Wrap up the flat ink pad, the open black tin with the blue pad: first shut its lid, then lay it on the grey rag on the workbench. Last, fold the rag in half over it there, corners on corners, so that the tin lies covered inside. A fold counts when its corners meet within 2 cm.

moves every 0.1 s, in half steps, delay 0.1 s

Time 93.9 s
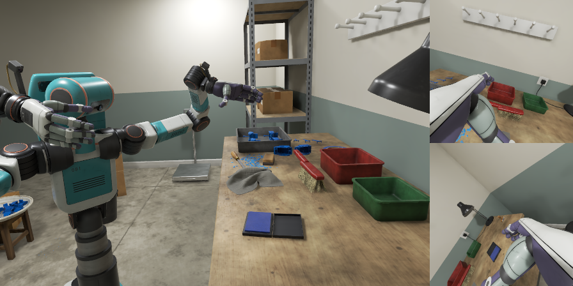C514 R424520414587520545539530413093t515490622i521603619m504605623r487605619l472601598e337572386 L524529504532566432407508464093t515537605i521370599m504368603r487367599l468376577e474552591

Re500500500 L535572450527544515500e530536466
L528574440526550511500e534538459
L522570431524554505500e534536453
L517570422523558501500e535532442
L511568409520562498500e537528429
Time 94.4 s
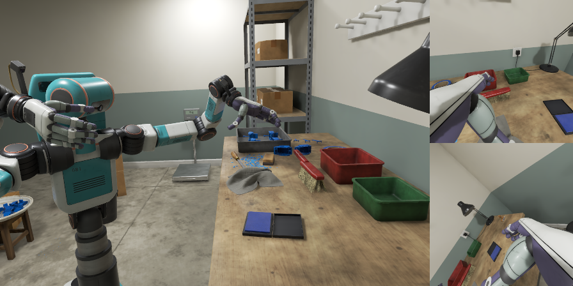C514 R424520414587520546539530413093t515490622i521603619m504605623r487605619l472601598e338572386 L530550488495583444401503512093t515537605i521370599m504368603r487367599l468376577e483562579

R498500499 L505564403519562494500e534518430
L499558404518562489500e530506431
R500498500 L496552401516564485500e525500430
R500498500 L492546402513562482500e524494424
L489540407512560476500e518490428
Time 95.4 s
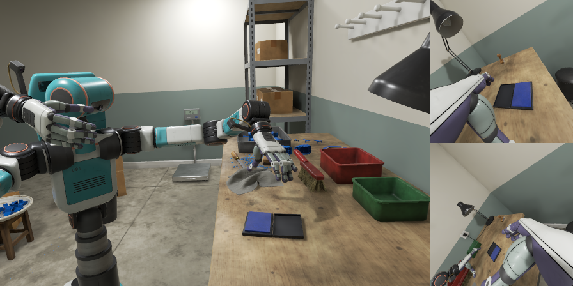C514 R424520414587520546539530413093t515490622i521603619m504605623r487605619l472601598e337572386 L528573439492599486471511595093t515537605i521370599m504368603r487367599l468376577e494557538

L505502440506540465500e496464443
L508494450506536465500e492462452
L510490457504532465500e492462459
L514486463505528467500e489466464
L514484469504524470500e490470467
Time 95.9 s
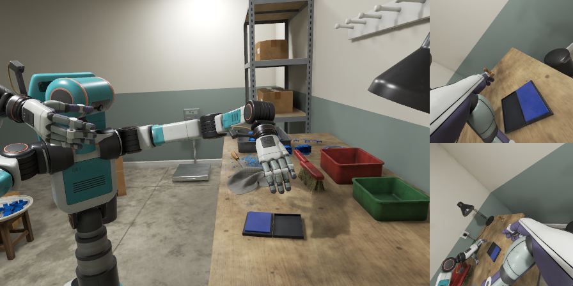C514 R424520413587520546539530413093t515490622i521603619m504605623r487605619l472601598e338572386 L532572425520597490508509599093t515537605i521370599m504368603r487367599l468376577e492546525

L514482475504520472500e490472474
L513480480503516476500e489472478
L510484485503512480500e492480481
L509486489502508485500e492486488
L507490494501506489500e495486491
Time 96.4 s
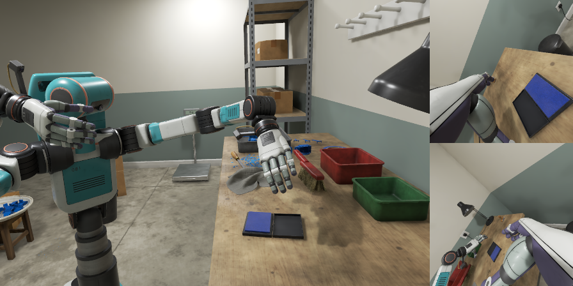C514 R424520413587520546539530413093t515490622i521603619m504605623r487605619l472601598e337572386 L536568420538592489523502597093t515537605i521370599m504368603r487367599l468376577e490540518

L503494497
hold
L500498500500500500500
hold
hold
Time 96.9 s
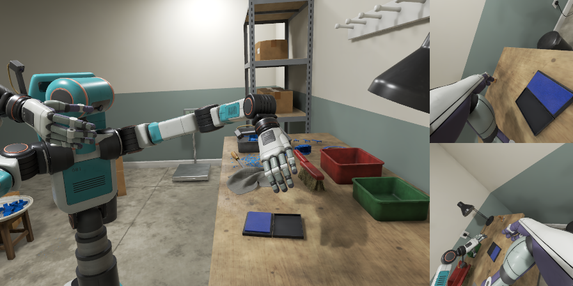C514 R424520413587520546539530413093t515490622i521603619m504605623r487605619l472601598e337572386 L537567419540591489525501597093t515537605i521370599m504368603r487367599l468376577e489539518

L508524498501500504500t500498501i500502502m500502502r500503503l501502503
L515550494503500510500t500495503i500506505m500506505r500506506l502505506
L519568488504500513500t500492506i500509508m500509508r500509508l502507509
L521572486504500513500t500491508i500510509m500511509r500510509l502508509
L518568489503500512500t500491507i500503503m500503503r500505504l501503504
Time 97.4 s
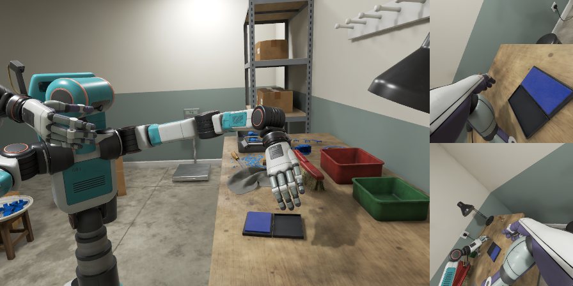C514 R424520413587520546539530413093t515490622i521603619m504605623r487605619l472601598e337572386 L540581417532594491524501597093t515530611i521378607m504377611r487376608l470383586e489546510

L514560492502500508500t501492505i500502500r500504503l501502502
L507548496501500504500t501501500i500502501m500501501r500503502
L502536499t500499501i500504504m500505504r500503502l501503503
L501528502500500500500t500499501i500502503
L501524502t500496502i500500499m500501500
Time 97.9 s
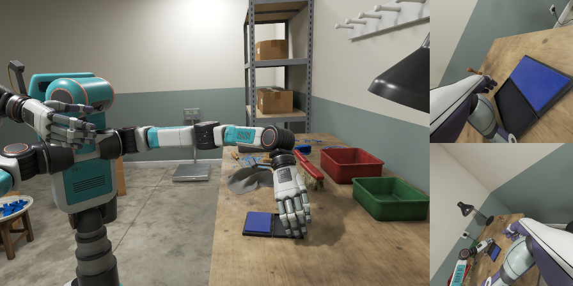C514 R424520413587520546539530413093t515490622i521603619m504605623r487605619l472601598e338572386 L542594416528596492524501597093t515524615i521383611m504381615r487381611l472387589e488553506

L500514500t500486505i500506502m500504501
Lt501475508i500512505m500507502
Lt501474508
Lt502479506r500505504l500504503
L499508498t503489503i500502501m500501501r500506504l500504504
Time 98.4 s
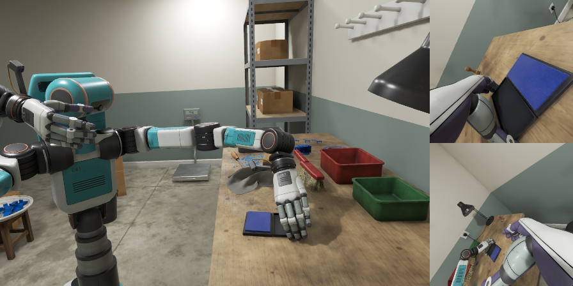C514 R424520414587520546539530413093t515490622i521603619m504605623r487605619l472601598e337572386 L542594416529596493524500597093t513514620i521390614m504388616r487383612l472388591e488554505

L499514498t503500500i500499500m500497500
L499518498t503502498i500498499r500503502l500503502
Lt504501499m500498500r500503502l500503502
Lt502505498i500495498m500497499r500495497l500496496
L503514503t501506498m500497499l500494495
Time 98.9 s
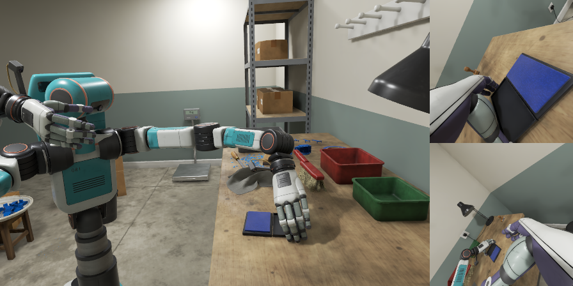C514 R424520413587520546539530413093t515490622i521603619m504605623r487605619l472601598e337572386 L542595415529595494524499597093t511518617i521388613m504385616r488388616l472393594e488554505

Lr500494496l500495496
Lt504504498i500498499r500498498
Lt506502499
L500500500500500500500t507502499
Lt508502499
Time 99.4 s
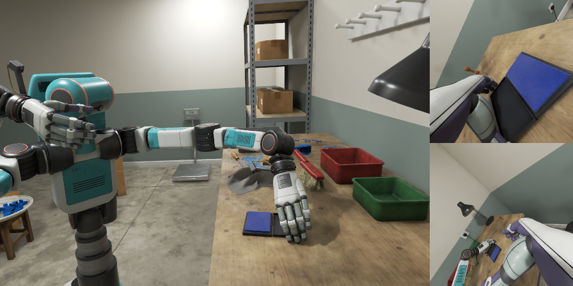C514 R424520413587520546539530413093t515490622i521603619m504605623r487605619l472601598e338572385 L542596415529595493525499597093t512522616i521384611m504383616r487382612l472388590e488554505

L499500502t507502498
L497502505i500501500
L499502502t505503498
L499502496t502499501i500503502m500503502r500502501l500501501
L498502492497500503500t501495503i500506504m500506504r500505504l500504504
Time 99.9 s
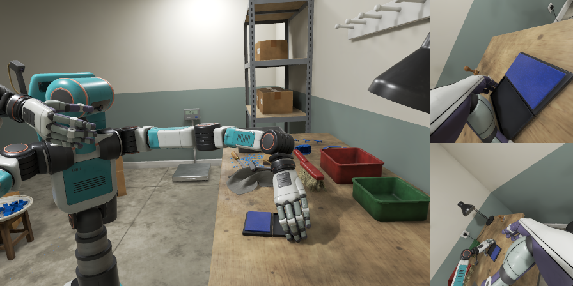C514 R424520414587520546539530413093t515490622i521603619m504605623r487605619l472601598e338572386 L542595416529595493525499597093t515523616i521385611m504383616r487383612l472388590e488554506

L498500494495500504500t500490505i500508506m500509506r500508506l500507506
Lt500488506i500510506m500511505r500510506l500510507
Li500505503m500506503r500506503l500505504
Li500506503m500506502r500506502l500504503
L503506503t502495502i500503501m501500500r500505501l500504502
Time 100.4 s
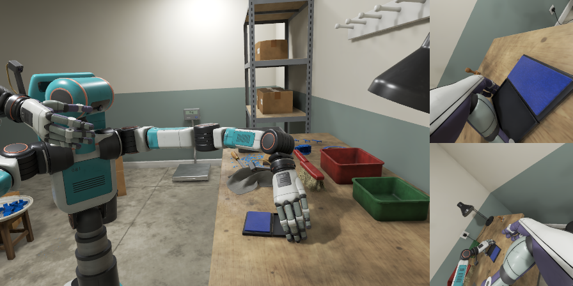C514 R424520413587520545539530413093t515490622i521603619m504605623r487605619l472601598e337572386 L541594415528596492525501597093t513520618i521393618m504393622r488394619l472397598e488554505

L505508503498500501500t502496501i500504502m500501500
Lt502494501i500505501m500501500
Lt500493501i500506502m500506501r500501500
Lt500488502i500509503m500506501r500504500l500502502
Lr500506500l500503502
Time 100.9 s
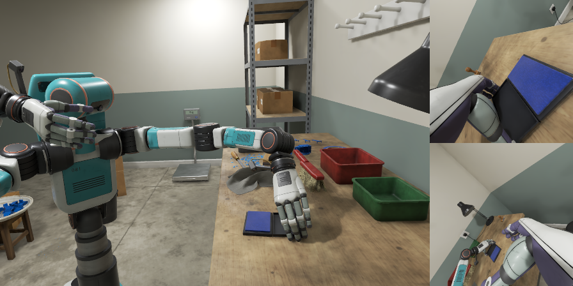C514 R424520414587520546539530413093t515490622i521603619m504605623r487605619l472601598e337572386 L542594415528596492524501597093t514519618i521395618m504396622r488399619l472401600e488554505

L500510500t499489503
L500508500r500501500
L502504499r500501500
L502500499
L502494499
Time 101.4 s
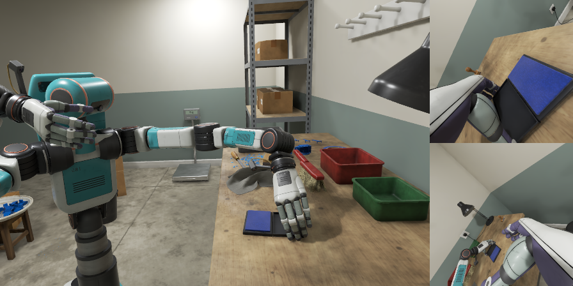C514 R424520413587520546539530413093t515490622i521603619m504605623r487605619l472601598e337572386 L542594415528596492524501597093t514518619i521395619m504397623r487401619l472404601e488554505

L500488500497500497500
L496482501496500487500t498491502m500504501r501502501
L492480502495500474500
L490482503490500467500t497492501m500505501
R500500500 L488484503490500465500
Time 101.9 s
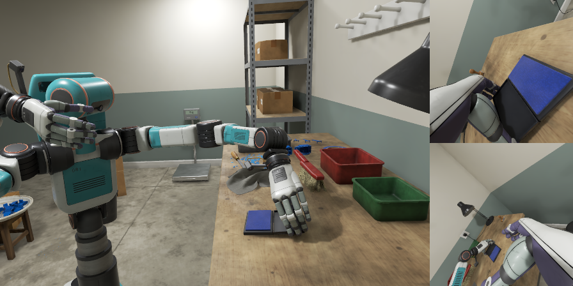C514 R424520413587520546539530413093t515490622i521603619m504605623r487605619l472601598e338572385 L542590415544589488524501597093t513516620i521395618m504396623r488402620l472404601e491552515

L488484503492500465500i500508503r501500500
L486486502491502463500e506480542
R497500503 L483486505491502463500
L481486508491500463500
L486490508491498463500t500493501r500501500
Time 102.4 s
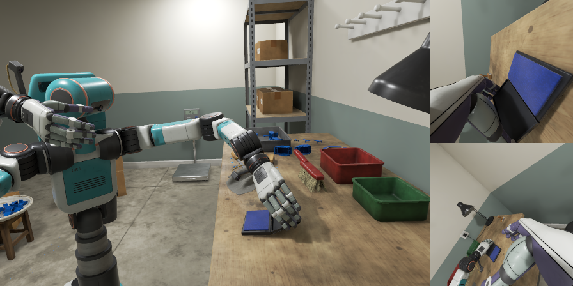C514 R424520414587520545539530413093t515490622i521603619m504605623r487605619l472601598e337572386 L538586416571568481525500597093t513516619i522395618m504396623r488401619l472404601e493548526

L489492505494500464500
R500498500 L489490505494500464500
R499498502 L485490506491500463500
L483492507491498461500
L484492503491500463500
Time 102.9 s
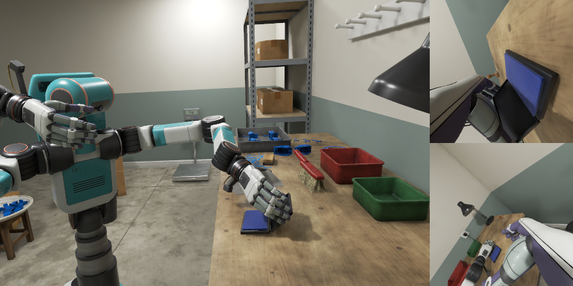C514 R425520414587520546539530413093t515490622i521603619m504605623r487605619l472601598e338572386 L536583418590538478524499597093t514516619i522395618m504396623r488401619l472404601e494554532

R497500497 L485496498493500469500
L487496500495500476500
hold
L498498501499500496500
Li499508502r501502500
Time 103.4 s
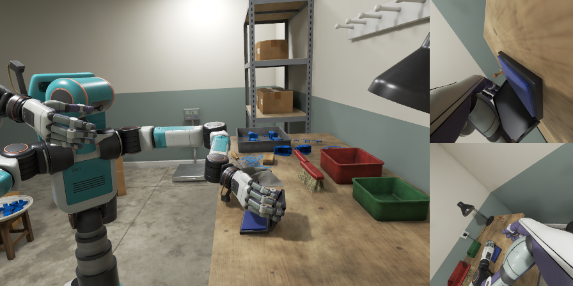C514 R424520413587520546539530413093t515490622i521603619m504605623r487605619l472601598e337572386 L533581417595521477524499597093t514516619i522395618m504396623r488401619l472404601e494559533

hold
hold
L494498502500498500500
L486500502500496500500
L475500501500492500500
L467498501500490500500
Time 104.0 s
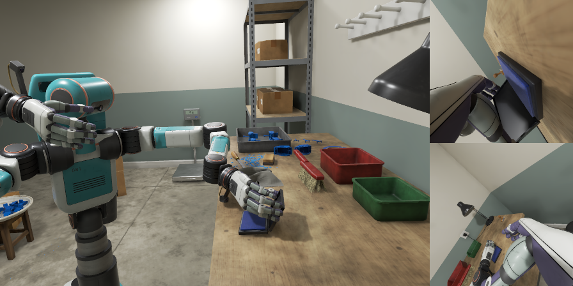C514 R424520413587520546539530413093t515490622i521603619m504605623r487605619l472601598e337572386 L531582417595521479522499598093t514516619i521395618m504396623r488402619l472404601e494559532

L463498502500490500500
R498498501 L466498504500488500500
L471498502499490498500e499494482
L477500500498494494500
L486502502498498486500
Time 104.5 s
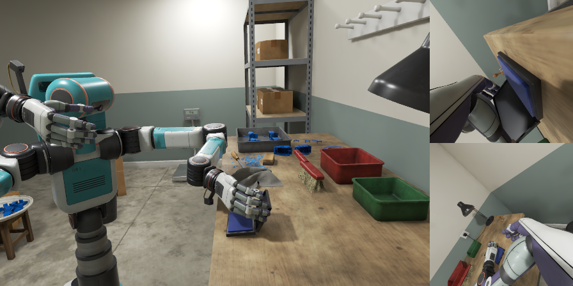C514 R424520413587520546539530413093t515490622i521603619m504605623r487605619l472601598e337572386 L523581418597520488513499599093t514516619i521395618m504396623r488402619l472404601e494559528

L488506501498500480500
L490506501500500477500
L490504501500500479500
L494502502498500486500
hold
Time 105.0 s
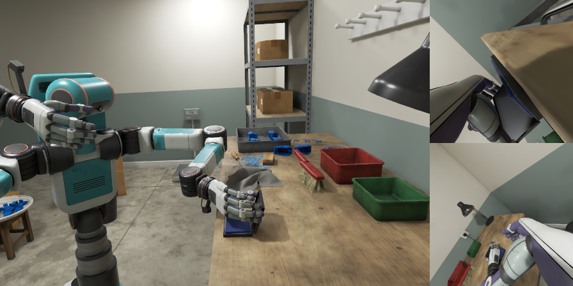C514 R424520413587520546539530413093t515490622i521603619m504605623r487605619l472601598e338572386 L520582418599502488512498599093t514516619i521395618m504396623r488402619l472404601e494563526

Lt499494501i499507502r500502501
hold
hold
Lr500499500
hold
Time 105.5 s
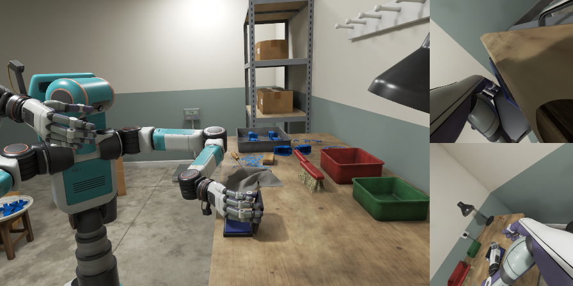C514 R424520413587520546539530413093t515490622i521603619m504605623r487605619l472601598e338572386 L520582418599501488512498599093t514517619i521395618m504396623r488403620l472404601e494563526

L499496502
hold
hold
hold
R500500500 L501500502t499497500i500504501m500503500
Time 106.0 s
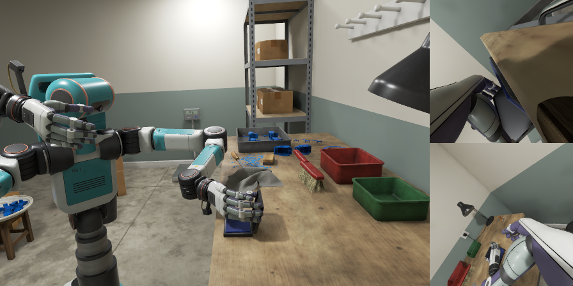C514 R424520413587520546539530413093t515490622i521603619m504605623r487605619l472601598e338572385 L520582418599501488512498599093t514517619i521395618m504396623r488402620l472404601e494563526

R499500502 L499500504t501500500i500501500m500499500
L497498505t500501500i500499500r500499500
Lt500501500m500499500l500499500
L497498497t499501500i500499500r500498500l500498499
L498500494t499501499i500499499m500499500r500498500
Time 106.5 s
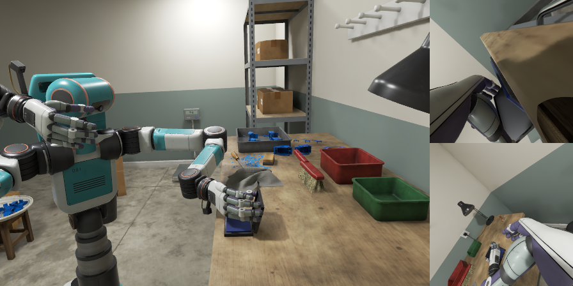C514 R424520414587520546539530413093t515490622i521603619m504605623r487605619l472601598e338572385 L520582420599501488512498599093t514518618i521393618m504394623r488401620l472404601e494563527

L499500496t504505497i500495497m500495498r500498501l500496498
Lt502508496i500491494m500490494r500488496l500492495
L501498502t500507496i500491493m500489492r500484492l500487491
L503500503t498503498i500494495r500487493
R501498502 Lt499499500i500498498m500496497r500493496
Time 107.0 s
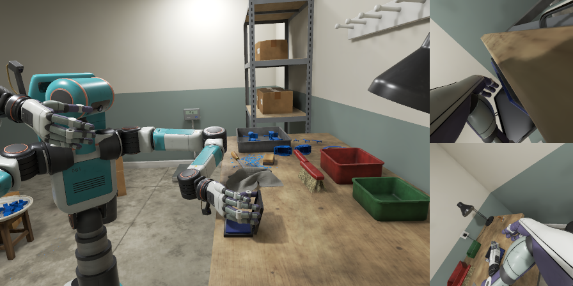C514 R424520413587520546539530413093t515490622i521603619m504605623r487605619l472601598e337572386 L520582418599501488512498599093t515526614i521384612m504384616r488387615l472392594e494563527

Lt501498501r500496498l500496496
hold
hold
L502492501502498508500
L503482503502498522500
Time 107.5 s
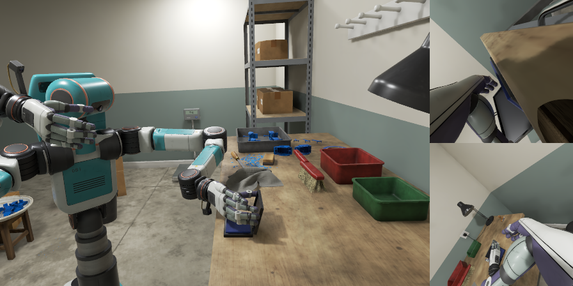C514 R424520413587520546539530413093t515490622i521603619m504605623r487605619l472601598e337572386 L520582419599502488512498599093t515524615i521383611m504382614r488381612l471386589e494563527

L503474503501498533500
L503472503501496537500
L503470503501496537500
L505472503502496537500e499464502
L508472506502498537500e498462507
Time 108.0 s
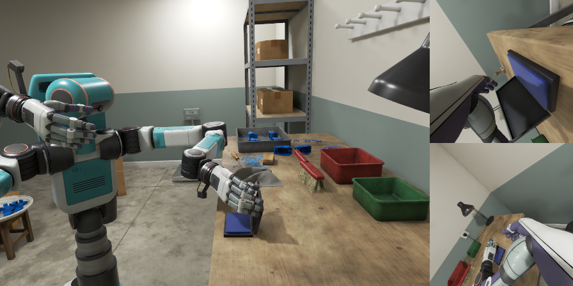C514 R424520413587520546539530413093t515490622i521603619m504605623r487605619l472601598e337572386 L521576419594533491509500600093t515524615i521383611m504382614r488381612l471386589e494554528

L508474506501498539500
L514478511501498539500
R500500500 L523486514502498537500
L531492520502498537500
L534494523503500539500
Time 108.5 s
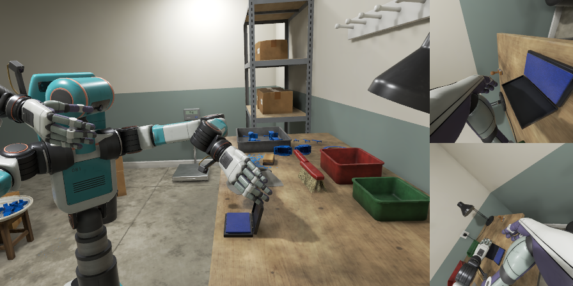C514 R424520413587520546539530413093t515490622i521603619m504605623r487605619l472601598e337572386 L525572422577564494507501600093t515524615i521383611m504382614r488381612l471386589e493549531

L536496525503500539500
L536498525502500537500
L532510524502500537500
L525526522502500537500
L511540518502500535500
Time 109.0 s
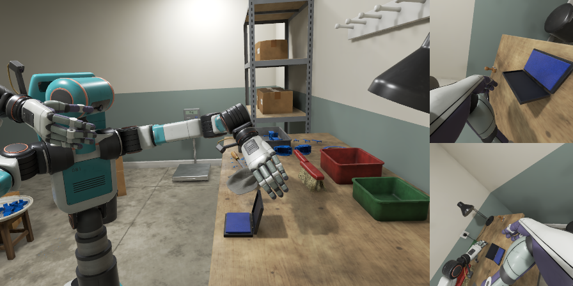C514 R424520413587520546539530413093t515490622i521603619m504605623r487605619l472601598e337572386 L533574429550587496507501600093t515524615i521383611m504382614r488381612l471386589e493549531

L496544514501500533500
L481530512503500524500
L467504508501500512500
L458486506
L454482507499500498500
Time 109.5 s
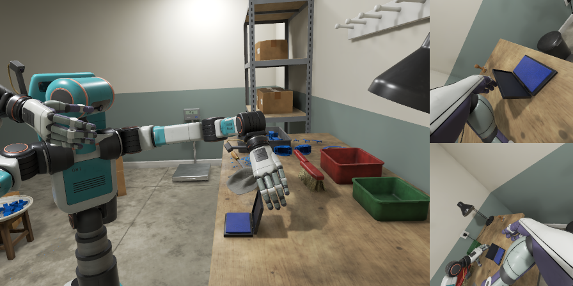C514 R424520413587520546539530413093t515490622i521603619m504605623r487605619l472601598e337572386 L529581432530595497507501600093t515524615i521383611m504382614r488381612l471386589e494552533

L452486506501500496500e499486519
L449494503501500496500e499486517
L445502504500500492500
L443512504498500486500
L447522505497500484500
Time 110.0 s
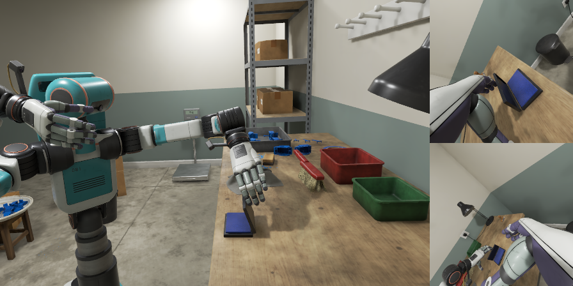C514 R424520413587520546539530413093t515490622i521603619m504605623r487605619l472601598e337572386 L515580433536593497507501600093t515524615i521383611m504382614r488381612l471386589e494550538

L457536504500500485500
L470542503501500489500
L482542501500500494500
L490536501499500496500
L496530501
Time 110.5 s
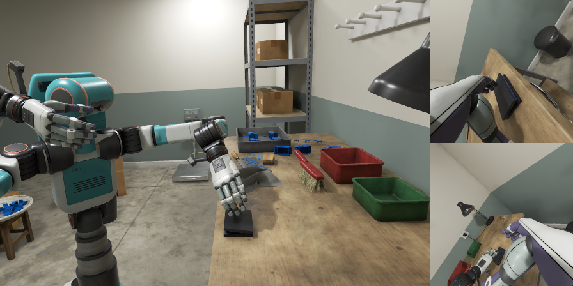C514 R424520413587520546539530413093t515490622i521603619m504605623r487605619l472601598e337572386 L506590433546589496507501600093t515524615i521383611m504382614r488381612l471386589e494554540

L498520501
L498514501502500499500
Li502502501
R500500500
Li504503501
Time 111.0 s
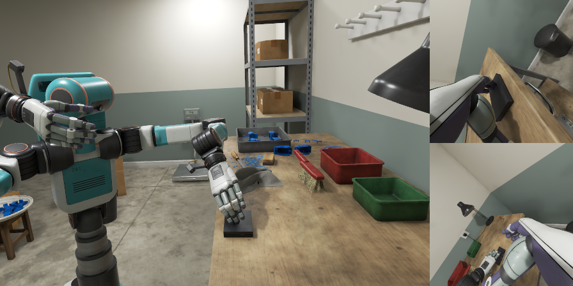C514 R424520414587520546539530413093t515490622i521603619m504605623r487605619l472601598e337572386 L506592433546588495507502600093t515524615i519382610m504382614r488381612l471386589e494555541

R500496500 L500502500t500499500i504503502
R499482502e484476501 L500488500e498504494
R497466503e472454504 L500470500i504503502e496504493
R495454504e471444507 L499454502e494494493
R497448503e477440507 L499446502499500498500i499499500e492488494
R500446500e481440508 L500446500e492482494
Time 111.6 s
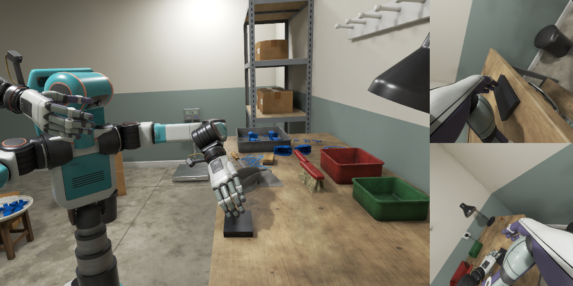C514 R424512414587520546539530413093t515490622i521603619m504605623r487605619l472601598e332560387 L506585434546588496507501600093t515523615i523385611m504382614r488381612l471386589e493554540

R500450500e485446506 L500450500e492478494
R500458500e485454506 L500458500e492478494
R500460500e486456508 L500462500e493478496
R500458500e488454508 L498458501e492476494
R500458500e487454506 L498458501e492478494
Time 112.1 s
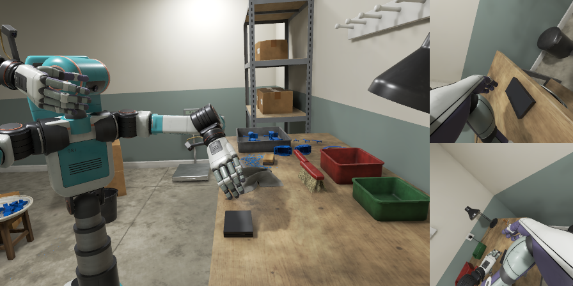C514 R424499414587520546539530413093t515490622i521603619m504605623r487605619l472601598e328545389 L506572433547588495507502600093t515523615i522383611m504382614r488381612l471386589e490548539

R500462500e487458506 L500462500e491482492
R501468498e485462506 L502470499e490486493
R501480498e483472507 L500480500501500502500e490494495
Re488488503 Le494508493
L500502500
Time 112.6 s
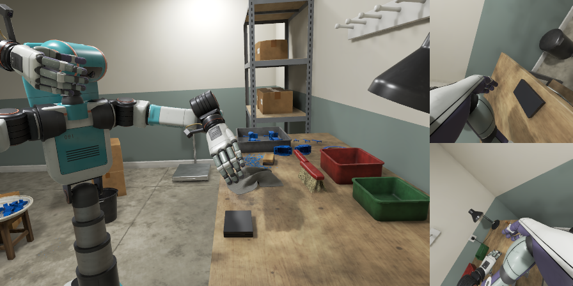C514 R424491414587520546539530413093t515490622i521603619m504605623r487605619l472601598e325537390 L506564434546589496507501600093t515523615i522383611m504382614r488381612l471386589e488546537

hold
hold
hold
L508502512498486499500t500503499i499498498m500498499r500498498l500498498
L515508523496472499500t500505497i499495495m500495496r500495495l499496495
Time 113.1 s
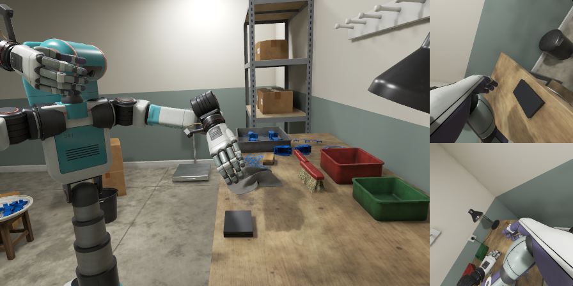C514 R424491413587520546539530413093t515490622i521603619m504605623r487605619l472601598e325537390 L506565434546589496506502600093t515523615i522383611m504381614r488381612l471386589e488547537

L517510528494466500500t501507494i500491492m500492493r500495495l499495495
L517510528493464498500t501509493i500490491m500491492r500491492l498493492
L519512530495464497500t502508493i500491492m500491492r500492493
L519512530493466498500t500506495r500493494l499496494
L519512528494466500500l499497496
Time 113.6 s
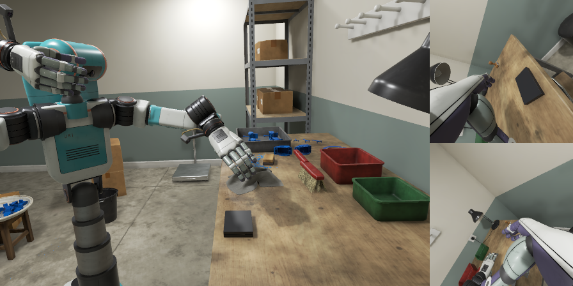C514 R424491413587520546539530413093t515490622i521603619m504605623r487605619l472601598e325537390 L511568442547588507473507596093t515535608i521371600m504370604r488370602l469378580e488549542

L519512528494466500500t500502498r500498498
L519510528495466497500
L517510530495464497500
L517512530494464500500
L519512528494466500500
